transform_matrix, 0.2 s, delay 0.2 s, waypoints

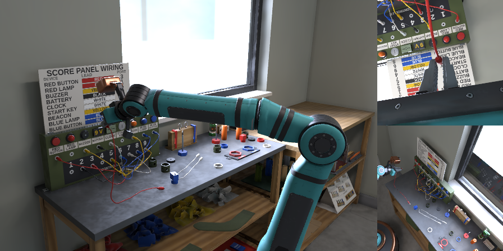R 576 268 1174, 85 12 -51, -14 99 0, 11. Camera -524 739 1508, 76 -58 -28, -61 -80 1
matrix: -0.504 -0.141 0.852 0.576 -0.071 0.990 0.122 0.268 -0.861 0.001 -0.508 1.174; gripper: 0.011

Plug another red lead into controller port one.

matrix: -0.492 -0.150 0.858 0.586 -0.071 0.989 0.132 0.299 -0.868 0.004 -0.497 1.054; gripper: 0.000
